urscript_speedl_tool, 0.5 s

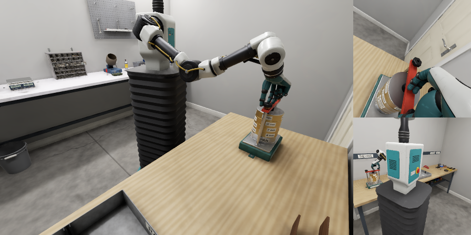R 385 237 622, 0 100 0, 84 0 54, 49, tips 18 8 125, 24 72 125, 7 73 126, -10 40 65, -21 39 59. Base. Camera 484, 0 45 89, 100 0 0

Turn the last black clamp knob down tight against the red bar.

speedl(in_tool([-0.058, -0.025, 0.004, -0.01, 0.00, -0.07]), a=5)
rq_move(169)
set_thumb([-0.001, 0.015, -0.002])
set_index([0.000, 0.000, 0.000])
set_middle([0.000, 0.000, 0.000])
set_ring([0.000, 0.000, 0.000])
set_little([0.000, 0.000, 0.000])
set_base([0.000, 0.001, 0.004])
